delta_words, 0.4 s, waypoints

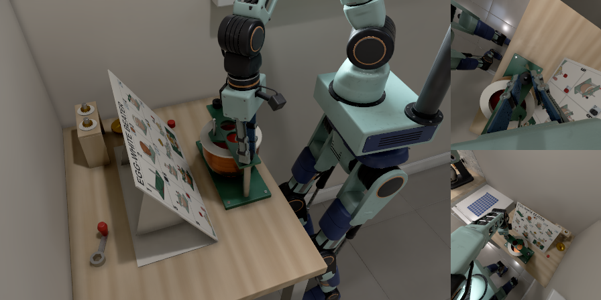R 50 585 614, 8 100 -4, -43 0 -90, 25. Base. Camera 758, 0 69 72, 100 0 0

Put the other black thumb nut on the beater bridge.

R down 2 tipaway 0 open 10
